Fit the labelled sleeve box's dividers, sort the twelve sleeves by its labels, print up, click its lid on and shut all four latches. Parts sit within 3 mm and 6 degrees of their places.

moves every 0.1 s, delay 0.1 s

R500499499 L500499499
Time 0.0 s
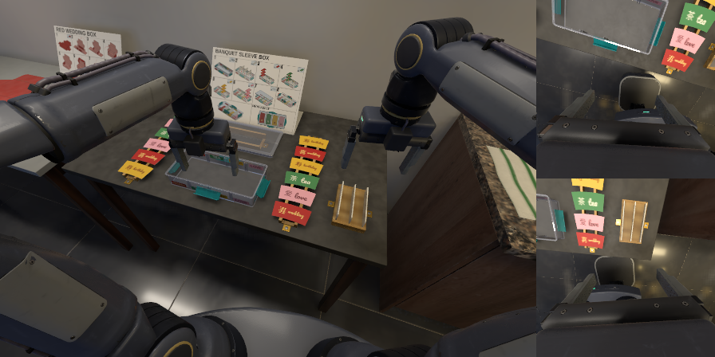C549 R552589334500600500599500486110e576535259 L463600343500600500599500487110e426535274

B501502499
B505508497
B510517495
B514526492
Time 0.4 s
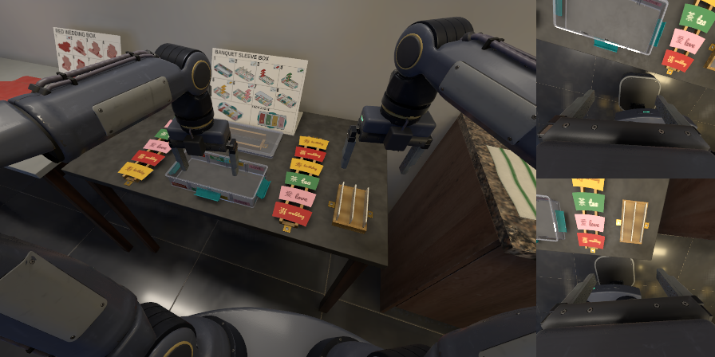C549 R552589334500600500599500486110e575535260 L463600343500600500599500487110e426535275

B518533490
B522539488
B526545486
B529550484
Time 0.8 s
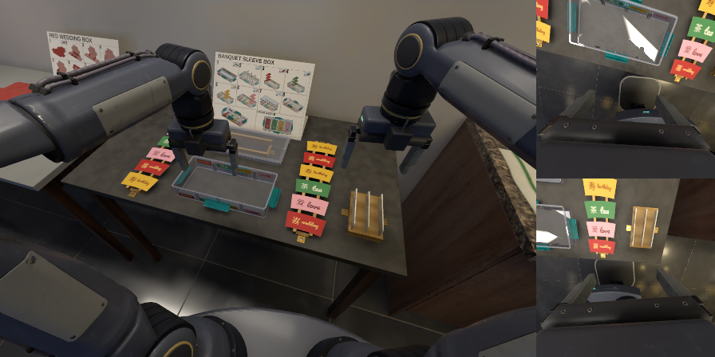C549 R552589334500600500599500486110e575535260 L463600343500600500599500487110e426535274

B533556482
B534558481
B534558481
B534559481
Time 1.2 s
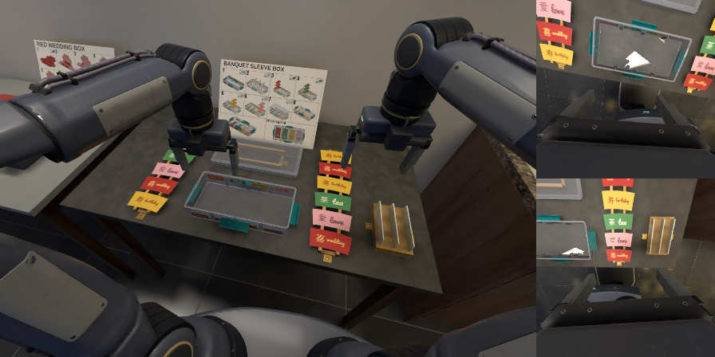C549 R553589334500600500599500486110e576535259 L463600343500600500599500487110e427535274

B534559482
B533557482
B531554483
B529550484
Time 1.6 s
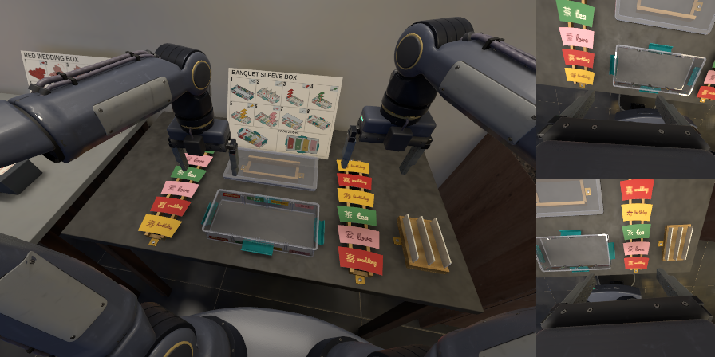C549 R553589334500600500599500486110e576535259 L463600343500600500599500487110e427535274

B526545486
B522539488
B517531490
B513523492
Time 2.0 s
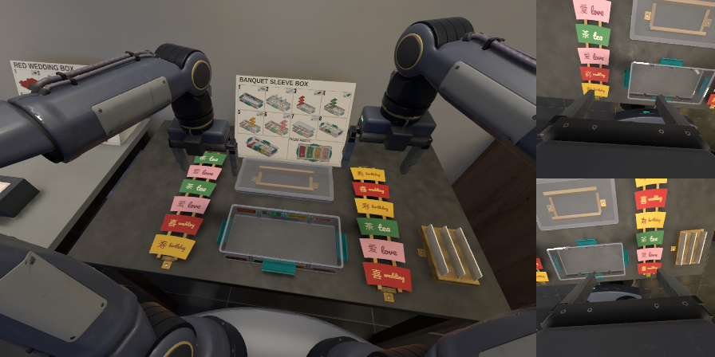C549 R553589334500600500599500486110e576535259 L463600343500600500599500487110e427535273

L502499498 B509515495
B504507498
hold
hold
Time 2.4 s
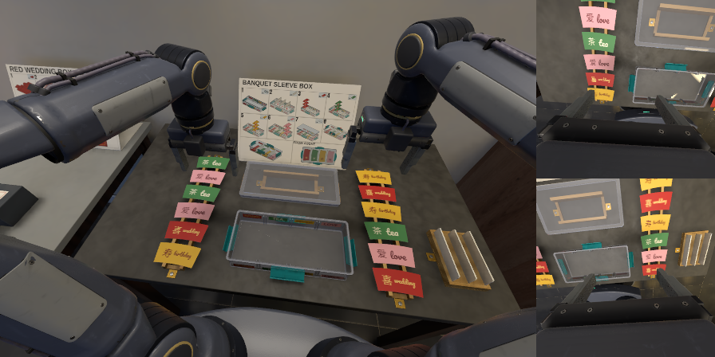C549 R553589334500600500599500486110e576535259 L463600343500600500599500487110e427535274

hold
hold
hold
hold
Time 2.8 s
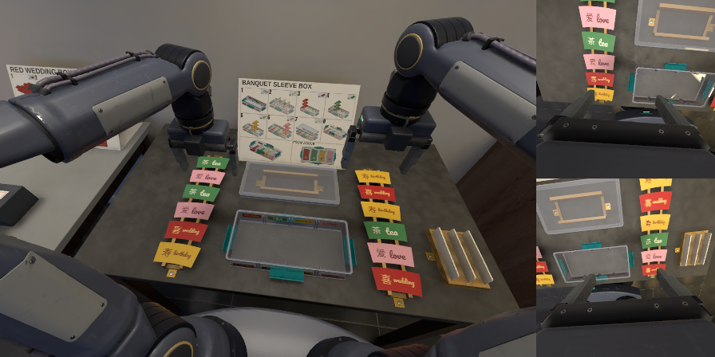C549 R552589334500600500599500486110e576535259 L463600343500600500599500487110e427535274

R508500497 L499499496500504500500
R517501495500500500460 L497499493500510500460
R532508491500500500460 L494499488500518500460
R546517487500500500460 L492500484500525500460
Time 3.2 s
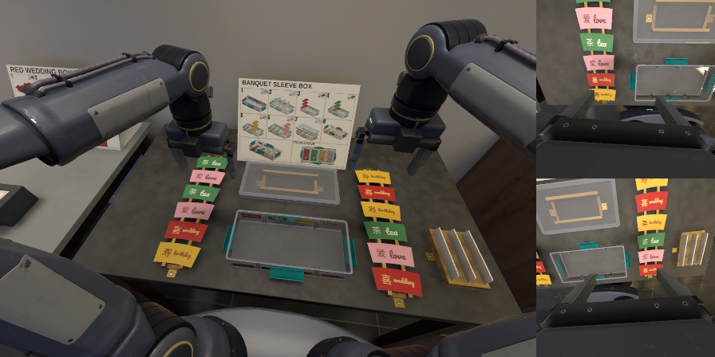C549 R560591332500600500599500487110e577535256 L462600340500600500596500472110e425535271

R557529485 L491500480500531500500
R560538484 L490500479500533500500
R562544484500499499460 L489502479500534500468
R563546484500499499460 L488506478500535500500
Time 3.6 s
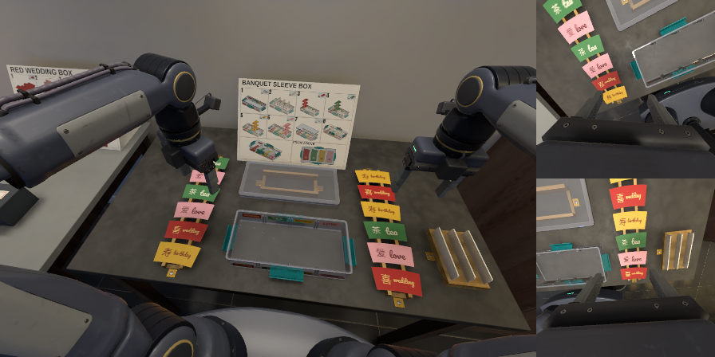C549 R585606326500600500599500487070e579535249 L457601332500600500572500431070e421535263

R563546484501500500460 L488517478500535500500
R561545484501500500464 L489528478500535500500
R554545486 L489538478500535501500
R542543489 L489542479500534501500
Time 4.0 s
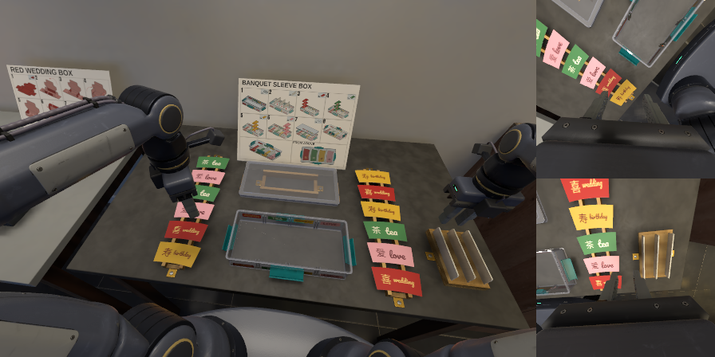C549 R611626320499600500599501487020e582537254 L453612323500600500527500404063e418536255

R527540493 L489545479500534500500
R513533496 L490545480500532500500
R504521498 L491546483500526500500
R500509500 L493543489500518500500
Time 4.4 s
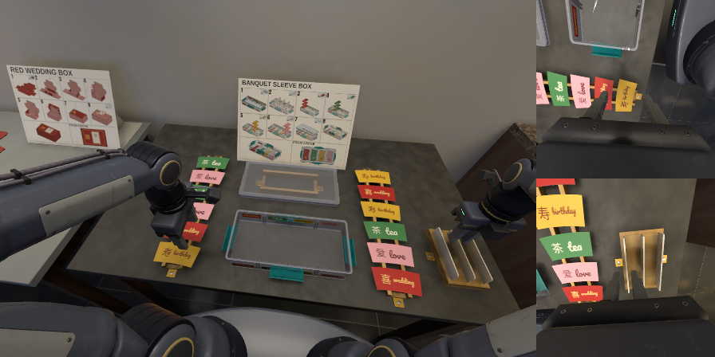C549 R619641317499600500599501487020e586540260 L448633315500600500481500402063e418536254

L496538494500510500500
R500500500 L499531497
L500519498
L500508499
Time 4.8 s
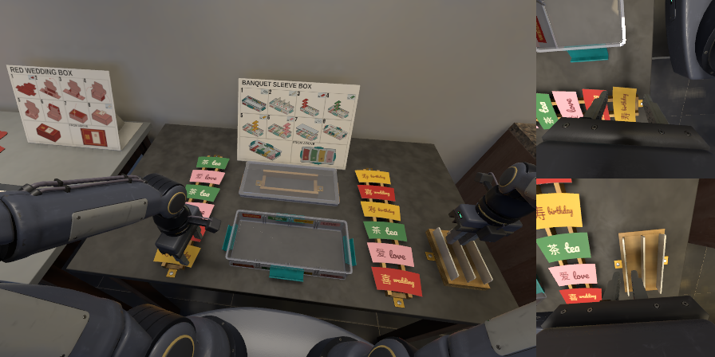C549 R619642318500600500599500487020e586540261 L448646314500600499473499404063e421535262

L499502499
hold
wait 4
R499499498 L499499499
hold
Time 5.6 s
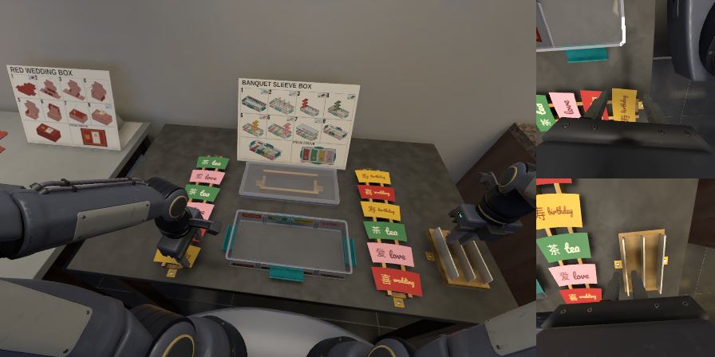C549 R619641318500600500599500487020e586540261 L447647314499600500473500404063e421535263

hold
hold
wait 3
R499504497
R499512495
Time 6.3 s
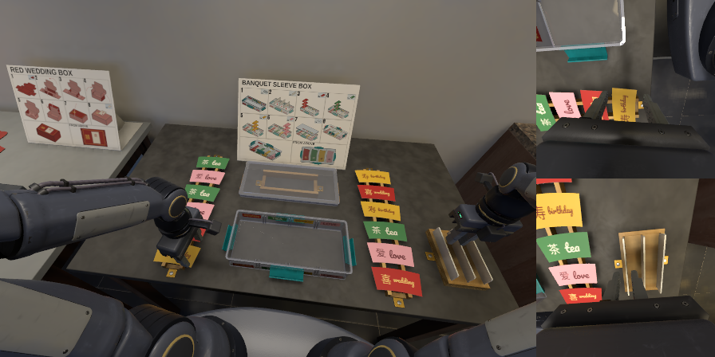C549 R619642317500600500599500487020e586540260 L447647314500600500473500404063e421535263

R500522495500500499500
R500528495
R500524497
R500516498500500500480
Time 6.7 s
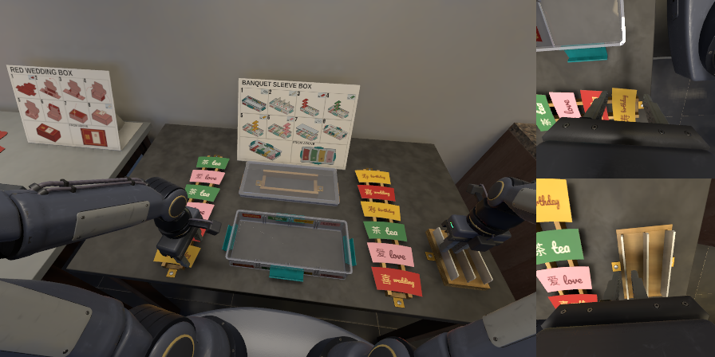C549 R619653316500600500599500487020e589542265 L447647314499600500473500404063e421535263

R500507499
R500502499
hold
hold
hold
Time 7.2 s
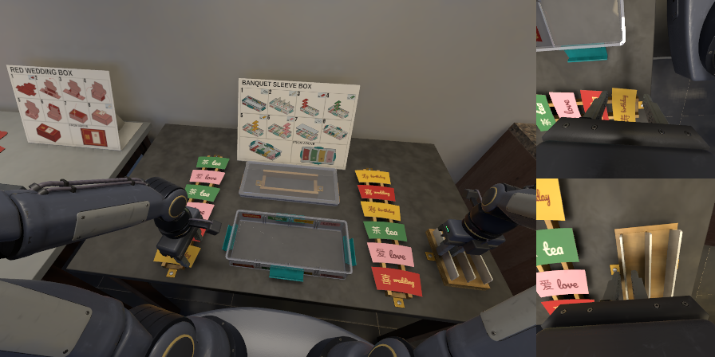C549 R619655316500600500599500487020e589543266 L447647314500600500473500404063e421535263

hold
hold
R499498499
R499491499
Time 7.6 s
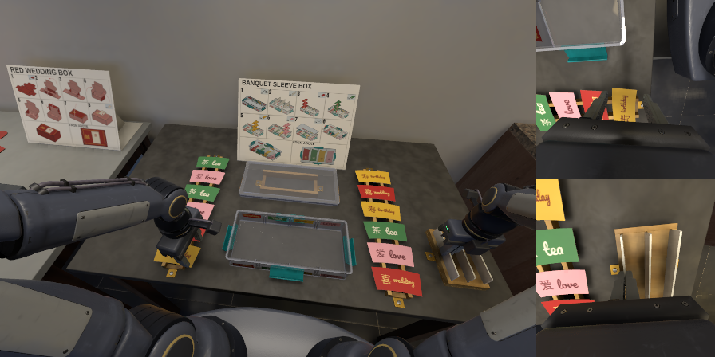C549 R619655316500600500599500487002e589543266 L447647314499600500473500404063e421535263

R496481499
R486470500
R472464502
R457473503
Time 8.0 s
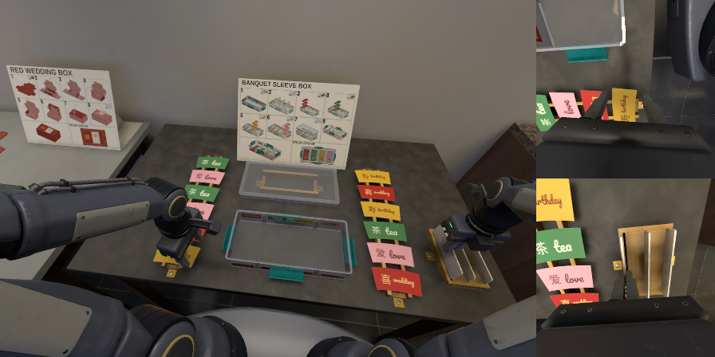C549 R615645316501600500599499487002e585539259 L447647314499600500473500404063e421535263

R445486504
R438495504
R435498504
R434500504
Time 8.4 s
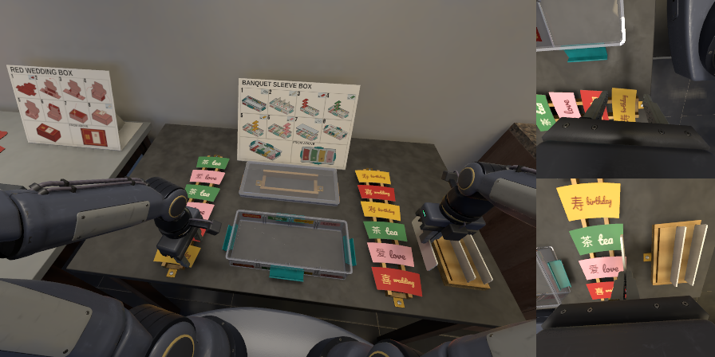C549 R591640318501600500599499487002e581536254 L447647314499600500473500404063e421535263

R435500505
R435500505
R436500504
R435500504
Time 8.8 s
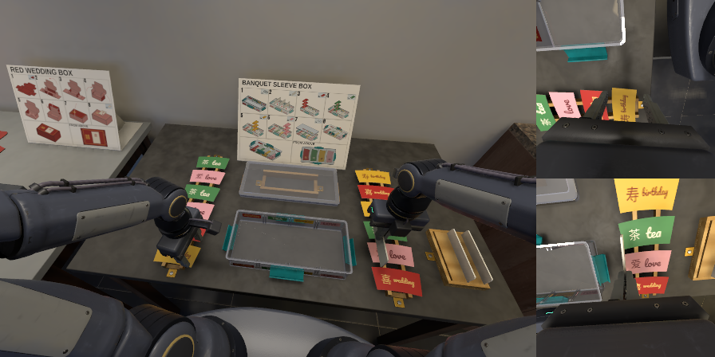C549 R563640320501600500599499487002e577536260 L447647314499600500473500404063e421535263

R435500504
R434500505
R436499505
R436499505
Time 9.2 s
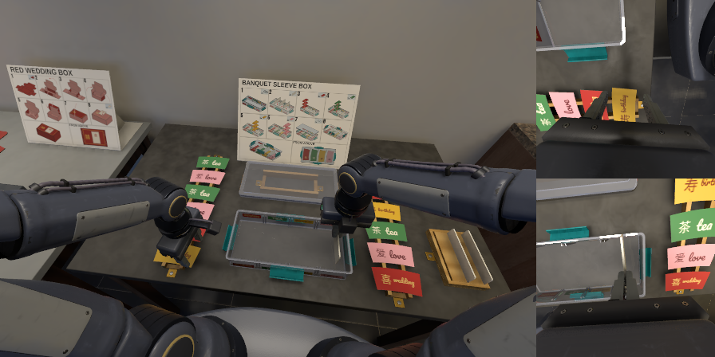C549 R535640323501600500599499487002e569537272 L447647314499600500473500404063e421535263

R436500504
R435500504
R438500504
R448500504
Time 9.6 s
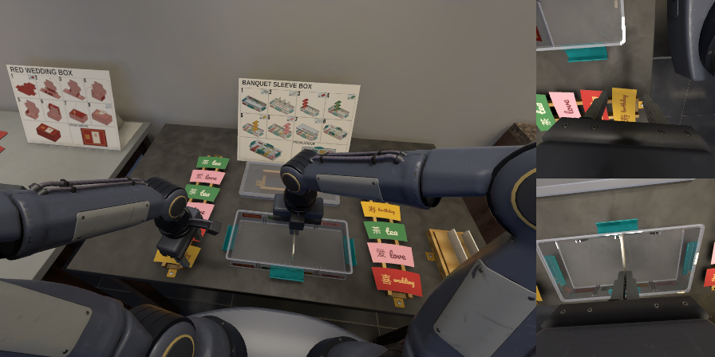C549 R507640325501600500599499487002e554539283 L447647314499600500473500404063e421535262

R462500503
R476499501
R491499500
R498499499
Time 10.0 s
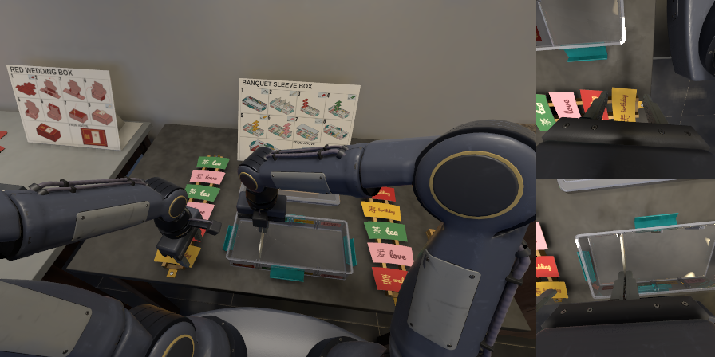C549 R493640326501600500599499487002e547541287 L448647313500600500473500404063e421535262

hold
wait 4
R502500500
hold
R502499499
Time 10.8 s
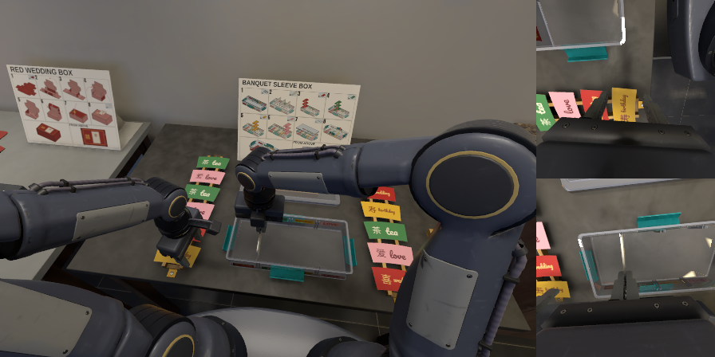C549 R493640327501600500599499487002e547541287 L447647313500600500473500404063e421535262

hold
hold
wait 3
R499500499
R499501498
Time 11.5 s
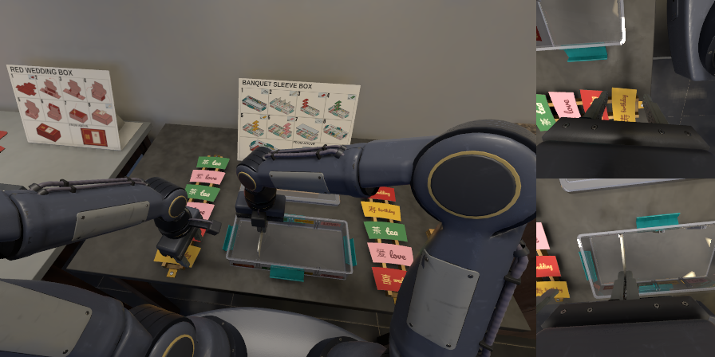C549 R493640326501600500599499487002e547541287 L447647313500600500473500404063e421535262

R499506498500499501500
R500511498
R500518499
R500523499
